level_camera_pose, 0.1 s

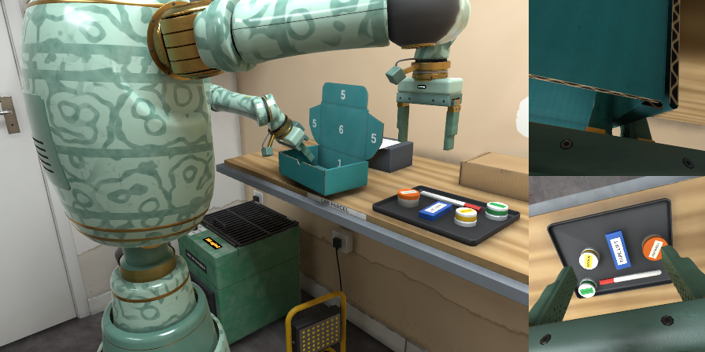R 312 199 782, -1 100 -1, -60 0 80, 90. L 113 323 1144, 58 74 33, -48 -1 88, 9. Base. Camera 396, -2 31 95, 100 5 0
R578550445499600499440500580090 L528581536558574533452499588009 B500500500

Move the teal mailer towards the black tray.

R578550446499600499440500580090 L528581536558574532452499588000 B498480496
